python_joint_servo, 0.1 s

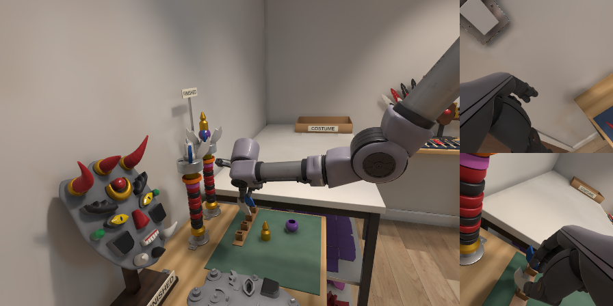R joints 23 9 58 -30 -73 96, 544 -458 98, 14 0 -99, 1 -100 0, 23, tips 15 28 125, 22 66 125, 5 66 125, -11 40 66, -27 37 60. L joints 25 25 92 25 -80 1, 592 424 282, 0 0 -100, -100 0 0, 96, tips 15 12 123, 26 -105 124, 5 -106 125, -16 -106 122, -40 -102 103. Torso joints 650. Base. Camera 307 264 500, 35 -89 -30, -94 -34 -6
right.servo_j([0.400, 0.153, 1.011, -0.519, -1.281, 1.678])
right.gripper.move(0.023)
right.move_thumb(0.015, 0.028, 0.125)
right.move_index(0.022, 0.066, 0.125)
right.move_middle(0.005, 0.066, 0.125)
right.move_ring(-0.011, 0.040, 0.066)
right.move_little(-0.027, 0.037, 0.060)
left.servo_j([0.437, 0.439, 1.610, 0.435, -1.398, 0.017])
left.gripper.move(0.096)
left.move_thumb(0.015, 0.012, 0.123)
left.move_index(0.026, -0.105, 0.124)
left.move_middle(0.005, -0.106, 0.125)
left.move_ring(-0.016, -0.106, 0.122)
left.move_little(-0.040, -0.102, 0.103)
torso.move(0.650)
base.move(0.000, 0.000, 0.000)

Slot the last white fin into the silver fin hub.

right.servo_j([0.409, 0.152, 0.987, -0.522, -1.268, 1.684])
right.gripper.move(0.018)
right.move_thumb(0.015, 0.032, 0.125)
right.move_index(0.022, 0.063, 0.125)
right.move_middle(0.005, 0.063, 0.125)
right.move_little(-0.027, 0.038, 0.059)
